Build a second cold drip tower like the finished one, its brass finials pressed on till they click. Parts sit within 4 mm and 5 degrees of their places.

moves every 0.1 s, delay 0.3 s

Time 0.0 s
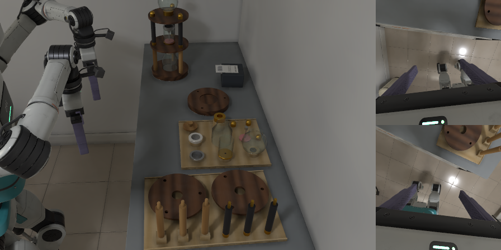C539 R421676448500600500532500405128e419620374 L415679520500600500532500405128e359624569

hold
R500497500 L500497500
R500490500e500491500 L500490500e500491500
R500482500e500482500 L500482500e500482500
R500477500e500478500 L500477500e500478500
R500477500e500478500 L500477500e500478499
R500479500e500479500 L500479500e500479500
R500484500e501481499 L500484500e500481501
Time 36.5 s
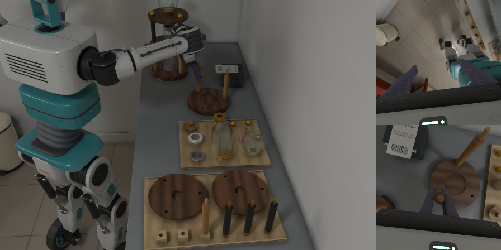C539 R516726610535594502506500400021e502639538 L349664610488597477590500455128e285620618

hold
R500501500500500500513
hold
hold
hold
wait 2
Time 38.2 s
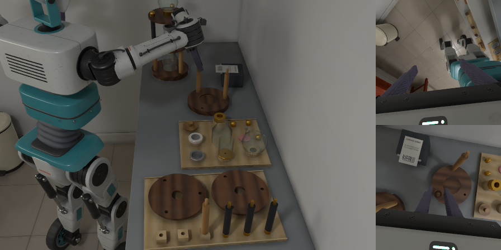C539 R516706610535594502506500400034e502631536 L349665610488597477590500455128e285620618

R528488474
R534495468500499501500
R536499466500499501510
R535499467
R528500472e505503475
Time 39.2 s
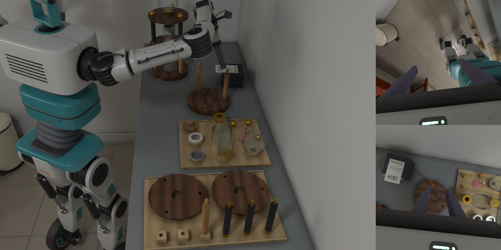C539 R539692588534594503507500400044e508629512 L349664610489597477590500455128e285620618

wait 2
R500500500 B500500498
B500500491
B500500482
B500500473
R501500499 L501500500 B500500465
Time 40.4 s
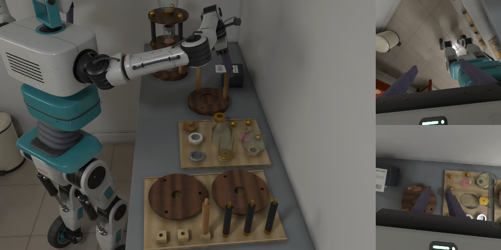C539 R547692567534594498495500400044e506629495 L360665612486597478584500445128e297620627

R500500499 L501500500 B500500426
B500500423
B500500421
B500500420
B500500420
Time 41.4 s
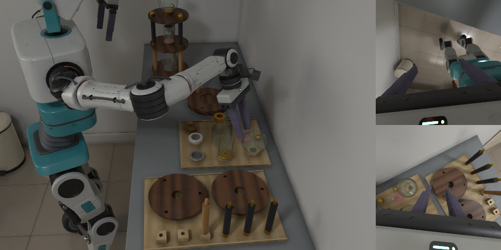C539 R546692468528594481443500418044e473629428 L412664605476596489542500409128e367620651

B500500443
B500500451
R500500501 L499500500 B500500459
L499500501 B500500466
R501500501 B500500475
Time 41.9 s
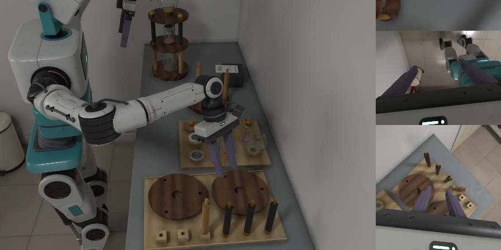C539 R527692426522594474424500435044e447629406 L432664593474596495518500402128e400620649

B500500484
R501500501
hold
R500500501
hold
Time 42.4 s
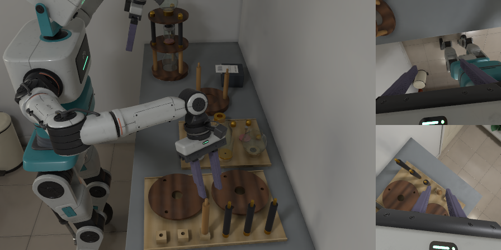C539 R516692409519594472417500444044e433629398 L440664585474597498506500400128e415620645

hold
R498506497
R497512495
R498521496
R499529499
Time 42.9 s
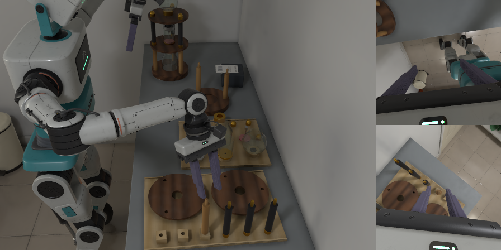C539 R516692409519594471417500445044e434629399 L440664585474597498506500400128e415620645

R500532500
R500532500
R500533500500501500500
R500533500
R500530500
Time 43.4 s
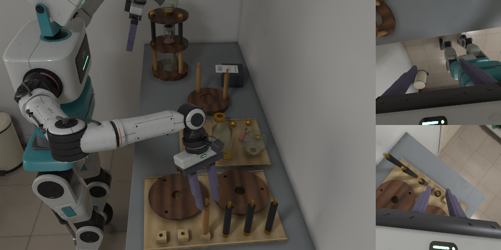C539 R515704407519594471417500444044e433634397 L440664585474597498506500400128e415620645

R500527500
R500521500
R500515500e503501502
R500508501
R500503501
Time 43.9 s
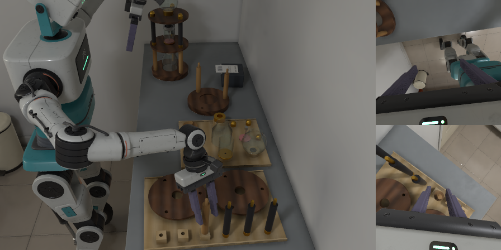C539 R515720407519594471416500445044e435639398 L440664585474597498506500400128e415620645

hold
hold
R500500499500500500470
hold
hold
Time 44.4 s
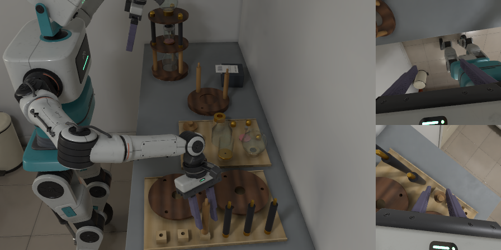C539 R515726407519594471416500445044e436640398 L440664585474597498506500400128e415620645

hold
hold
hold
R500498501
R500492501500500500492
R500485500
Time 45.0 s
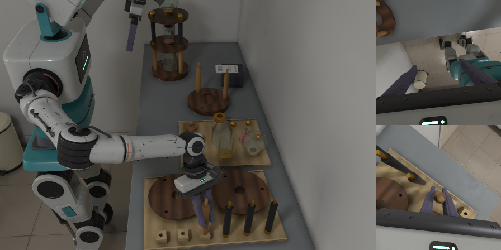C539 R515726407519594471416500445021e436640398 L440664585474597498506500400128e415620645

R500478501
R501475506500499500500
R504479521500495500500
R507485537500490500500
R508488546500488500500
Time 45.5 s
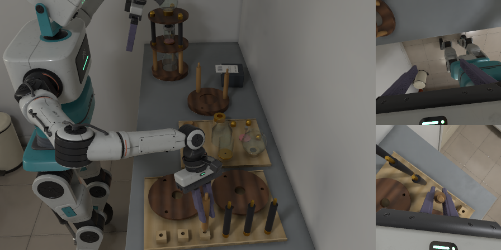C539 R515718408519594471416500445021e435638398 L440664585474597498506500400128e415620645

R508489549500487500500
R508489550500487500500e517489518
R508489550500487500500
R508488550500487500500
R508489549501487500500
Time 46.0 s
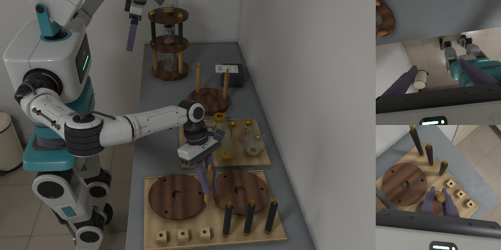C539 R518711427524594475427500431021e440634403 L440664585474597498506500400128e415620645

R508489549501488501500
R508488550500488500500
R508488550500487500500
R508488550501487500500
R508488549501487500500e514493529
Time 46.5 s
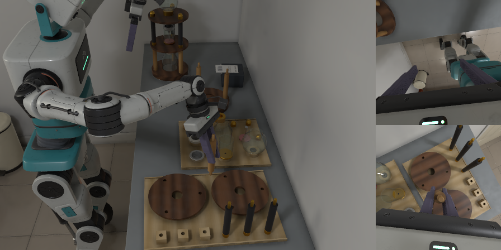C539 R522704457529594482448499415021e450630415 L440664585474597498506500400128e415620645

R508489549500487499500e513493531
R508489547500488499500e511495530
R506490542501490500500
R505493530501492500500
R503497519500495500500
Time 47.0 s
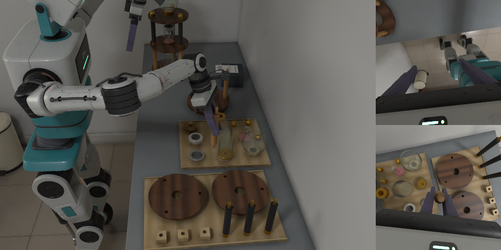C539 R527698485533594489470499405021e458626431 L440665585474597498506500400128e415620645

R502499509500497499500
hold
hold
hold
R500500500 B500500501
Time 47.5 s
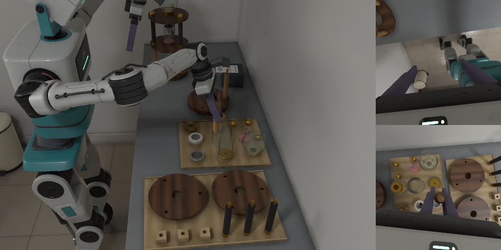C539 R529695497534594493481500402021e462626441 L440664585474597498506500400128e415620645

B500500508
B500500521
B500500535
R499499502 B500500548
L499500501 B500500559
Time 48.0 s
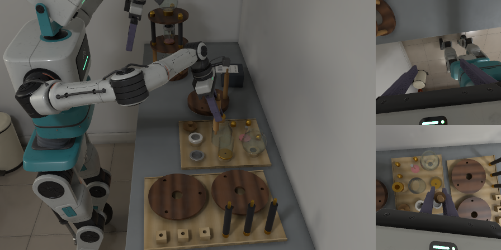C539 R529695499534594494483500402021e462626441 L439664586474597498508500400128e414620645

R500500501 L499500501 B500500567
R500500501 B500500571
B500500571
B500500569
B500500564
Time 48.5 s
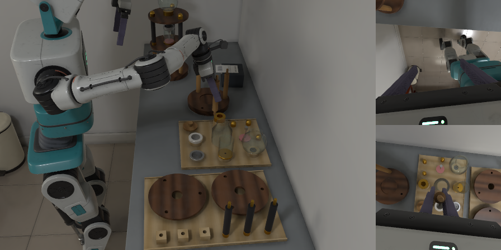C539 R530695533534594501504500400021e476626460 L423664599475597492528500404128e389620651

B500500555
B500500544
R501500499 B500500531
B500500517
R501500498 L501500499
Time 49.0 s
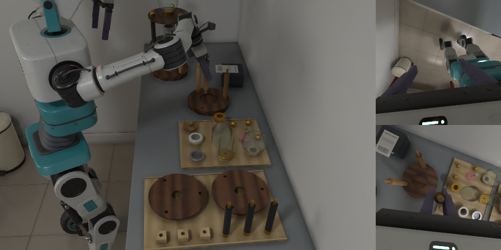C539 R521695570533594509527500404021e487626488 L403665609478597487551500414128e356620650

hold
hold
hold
hold
R500506500
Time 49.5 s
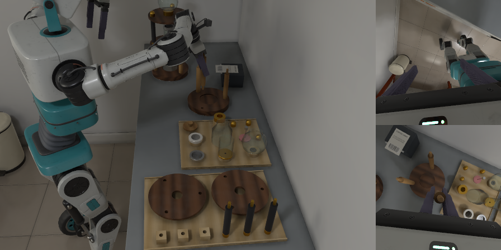C539 R520695576533594511532500405021e489626494 L399664610478597486554500416128e348620649

R500514500
R500525501
R500532501
R499536501
R499534501
R499526501
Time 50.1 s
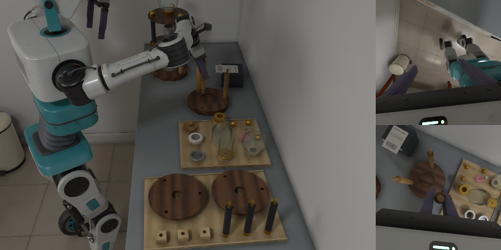C539 R520701576533594511532500405021e489629495 L399665610478597486554500416128e348620649

R499517501
R500508500
R500503500
R500500500
hold
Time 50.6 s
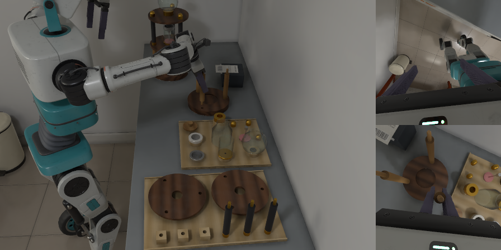C539 R519717577533594511532500405021e491636496 L399665610478597486554500416128e348620649

hold
R501503499
R501507499
R501509499
R501509500
R500510500
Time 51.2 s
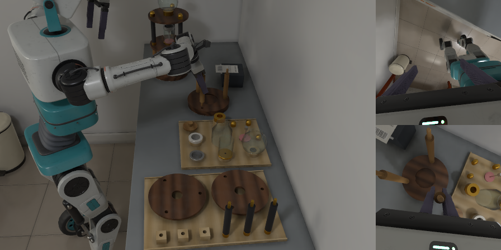C539 R519718576533594511532500405021e491637496 L399665610478597486554500416128e348620649

R500511500
R500512500
R500511500
R500507500
hold
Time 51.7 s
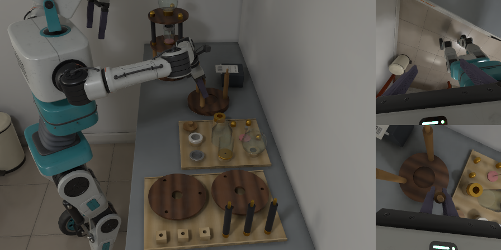C539 R520724576533594511532500405021e491640497 L399665610478597486554500416128e348620649

hold
R500500500500500501513
hold
R500500500500500500500
hold
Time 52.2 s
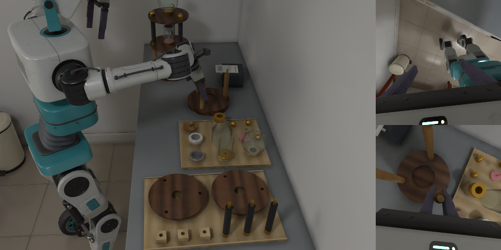C539 R520727576533594511532500405021e491641497 L399665610478597486554500416128e348620649

R500496500
R500489500
R500479500
R500469500
R500462500
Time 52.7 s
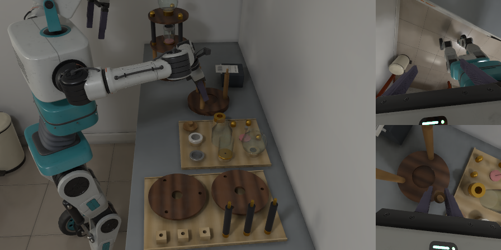C539 R520726576532594511532500405034e491641497 L399665610478597486554500416128e348620649

R500459500
R500458500
R500459500e495478498
R501464496500501500500
R503471490500503500500
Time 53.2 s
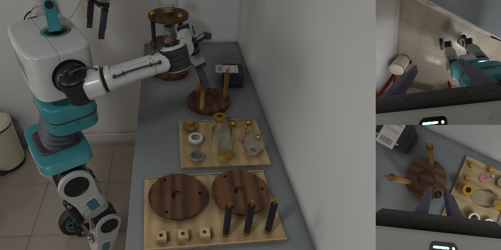C539 R520707576533594511532500405034e490633495 L399665610478597486554500416128e348620649

R507486478500506500500
R511506465500510500500
R514518456500513500540
R515521454499513500500
R514521454499513501500
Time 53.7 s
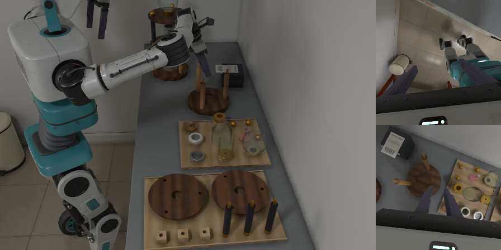C539 R522692569533594509525500403034e489624490 L399665610478597486554500416128e348620649

R514521455500513501500
R514520455500513500500
R514520454499513500500e499506472
R512519457499513500500e498505475
R511517462500512500500
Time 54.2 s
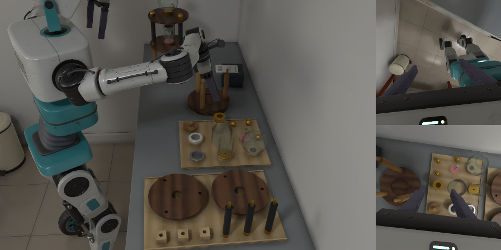C539 R530704544534594501501501400074e492629473 L399665610478597486554500416128e348620649

R508516472500509500500
R505515484
R502512494
R501505498
hold
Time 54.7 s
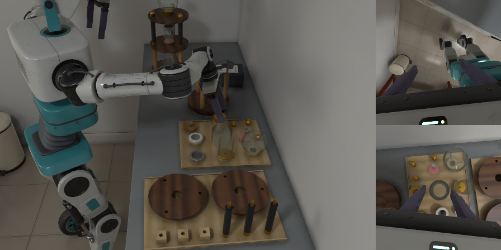C539 R536714524533594494480500402074e491633459 L399664609478597486554500416128e348620649

hold
hold
R500506500
R500511499499501500500
R500513499
R501512500
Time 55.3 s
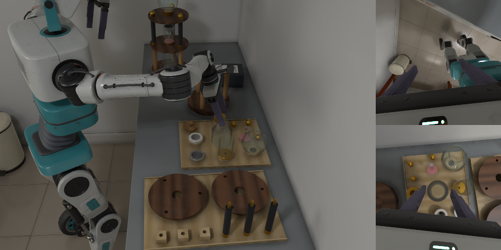C539 R536716523534594493480500402074e491634458 L399665610478597486554500416128e348620649

R501508500
R500503500
hold
R500500500500500500470
hold
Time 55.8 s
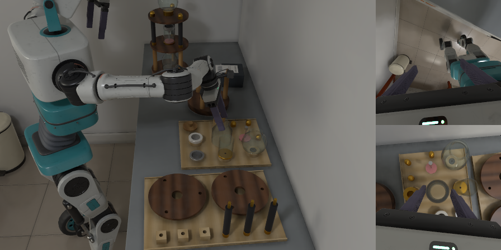C539 R536722523533594492479499402074e492637460 L399665610478597486554500416128e348620649

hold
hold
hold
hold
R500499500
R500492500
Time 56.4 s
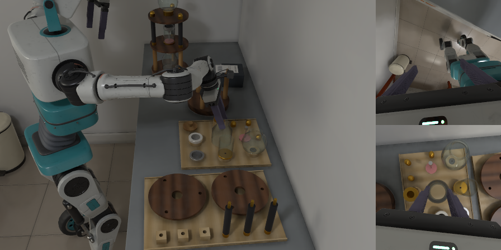C539 R536722523533594492479499402051e492637460 L399665610478597486554500416128e348620649

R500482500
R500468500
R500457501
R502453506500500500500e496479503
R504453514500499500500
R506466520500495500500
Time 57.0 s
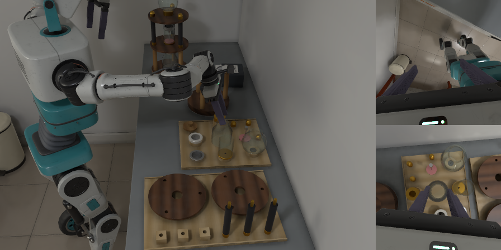C539 R536714523534594493480500402051e491634458 L399665610478597486554500416128e348620649

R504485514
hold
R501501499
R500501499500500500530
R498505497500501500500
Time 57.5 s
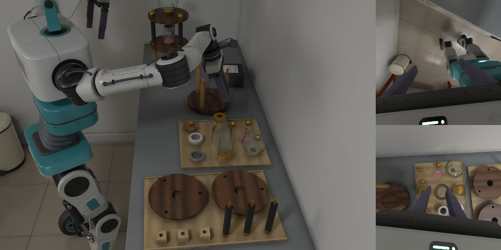C539 R538694530534594494484500401044e490626463 L399665610478597486554500416128e348620649

R497512492
R496522487500502500500
R495530485500503500500
R497535489
R498536495500501500500
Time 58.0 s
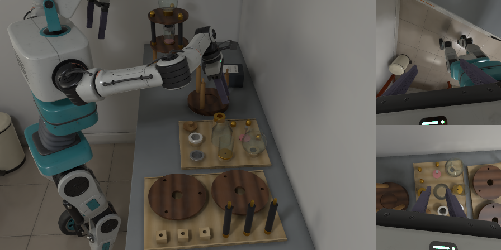C539 R538697528534594494483500401049e490627461 L399665610478597486554500416128e348620649

R499528499
R500517500
R500507500
hold
R500500500
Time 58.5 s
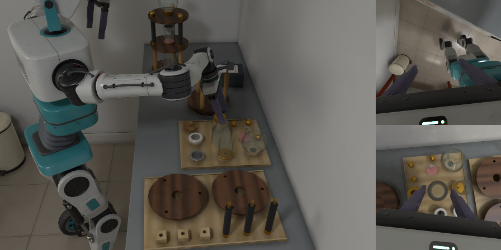C539 R536714523534594493480500402074e491634458 L399665610478597486554500416128e348620649

hold
R500501500
R500507499
R501513499
R501515499
R500513500
